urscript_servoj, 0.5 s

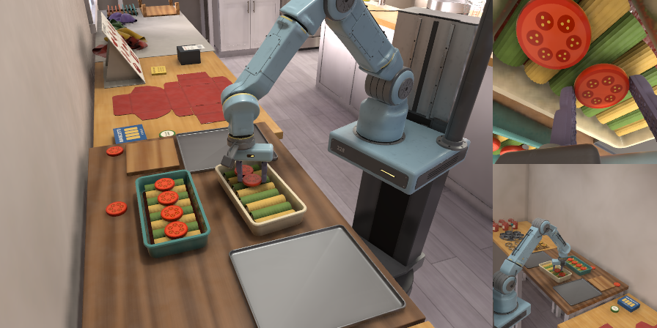R joints 1 42 -5 97 2 46 107, 607 -24 56, 5 9 -99, -72 69 3, 50. Torso joints 556. Camera 1093 632 616, -51 -67 -54, -79 61 0
servoj([0.0246, 0.7265, -0.0794, 1.6985, 0.0263, 0.8053, 1.8633])
rq_move(78)
set_torso([0.556])

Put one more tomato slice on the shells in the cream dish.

servoj([0.0308, 0.7286, -0.0745, 1.7009, 0.0368, 0.7969, 1.8575])
rq_move(57)
